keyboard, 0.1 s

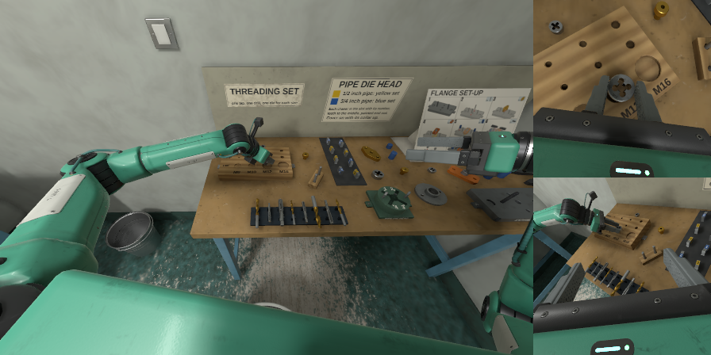R 333 241 311, -68 41 60, 72 22 66, 110. L 3 473 537, 45 77 46, 73 -1 -69, 36. Base. Head 9 47. Camera 1411, 0 73 68, 100 0 0

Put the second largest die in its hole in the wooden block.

L> a1 f2 w1 x10
